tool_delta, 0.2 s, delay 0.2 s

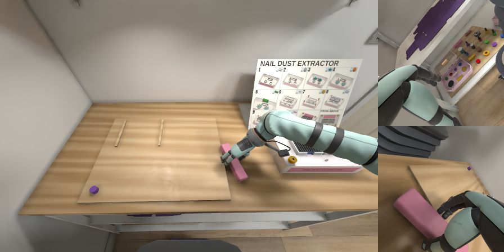R 167 487 255, -3 100 5, -96 -1 -29, 49, tips 12 8 105, 18 70 106, 3 70 105. L -331 843 -103, 0 100 0, 0 0 -100, 81, tips 13 10 103, 18 -89 104, 3 -89 105. Base. Head 0 38. Camera 1313, 0 75 66, 100 0 0

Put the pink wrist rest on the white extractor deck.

R500501500500500500490t500506500i500496500m500495500 L500500500500500500500 B500500500
